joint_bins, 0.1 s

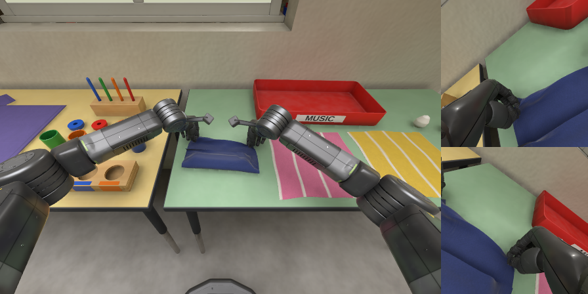R joints 66 28 -60 90 33 -77 57, 614 -114 18, 1 8 -100, 100 -6 1, 0, tips 16 41 125, 22 52 126, 4 50 126, -13 47 122, -28 49 109. L joints 79 29 -78 82 46 -64 54, 637 101 17, 0 -7 -100, -100 8 -1, 0, tips 15 -44 122, 22 -56 125, 4 -54 124, -12 -50 121, -28 -52 109. Torso joints 207. Base. Head 0 40. Camera 142 0 512, 68 0 -74, 0 -100 0

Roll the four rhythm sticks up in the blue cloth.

128 129 129 131 127 128 129 0 128 128 128 128 128 128 128 128 128 128 128 128 128 128 128 128 129 128 132 126 127 130 0 128 128 128 128 128 128 128 128 128 128 128 128 128 128 128 128 128 128 128 128 128
